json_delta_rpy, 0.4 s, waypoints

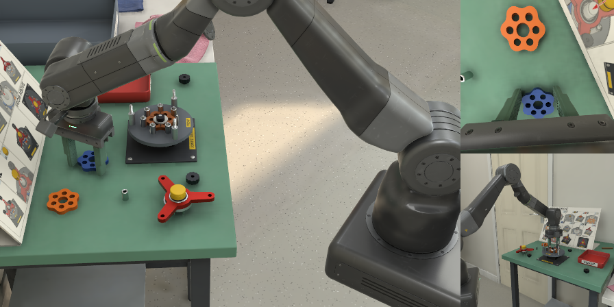R 641 212 855, 0 0 -100, 99 14 0, 53. Base. Camera -81 912 1705, 38 -66 -64, -85 -52 3

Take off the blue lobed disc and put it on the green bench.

{"arm": {"position": {"x": 0.6, "y": 0.3, "z": -2.0}, "rotation": {"roll": 0.0, "pitch": -0.1, "yaw": 0.1}, "grip": 0.62}}
